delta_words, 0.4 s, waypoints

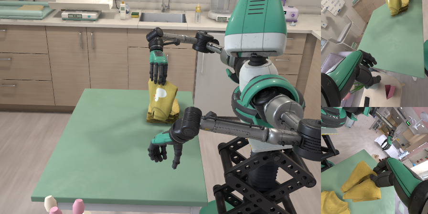R 20 608 1425, -1 97 -25, 21 -24 -95, 0, tips 22 46 121, 19 61 126, 4 54 124, -13 52 122, -28 54 109. L 43 663 918, 1 100 0, 62 0 -78, 39, tips 15 -20 124, 21 -74 125, 4 -74 125, -12 -75 122, -27 -76 109. Base. Camera 850, 1 46 89, 100 -3 0

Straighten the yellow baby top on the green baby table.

R left 5 down 5 near 30 tipaway 8 ccw 10 tipleft 2t497519489i501480493m501496498r500500500l500501500 L right 0 open 1t500500500m500500500r500500500l500500500 B500500500
